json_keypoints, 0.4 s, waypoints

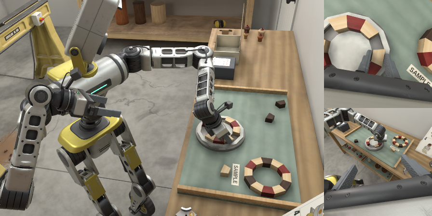R 302 -85 363, 33 79 -53, 95 -26 20, 110. L 492 303 53, 25 44 -86, 87 -50 0, 32. Base. Camera 945 -462 925, -57 53 -63, 72 69 -7
{"right": {"points": [262.5, -178.9, 426.1, 240.2, -67.5, 350.4, 363.1, -101.5, 375.8]}, "left": {"points": [461.8, 250.4, 157.0, 514.3, 289.7, 53.3, 469.4, 315.6, 53.3]}, "base": [0.0, 0.0, 0.000]}

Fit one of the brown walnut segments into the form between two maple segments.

{"right": {"points": [262.2, -178.6, 425.9, 239.9, -67.3, 350.2, 362.8, -101.3, 375.6]}, "left": {"points": [461.8, 249.0, 164.0, 516.8, 286.2, 59.6, 464.7, 315.7, 59.8]}}
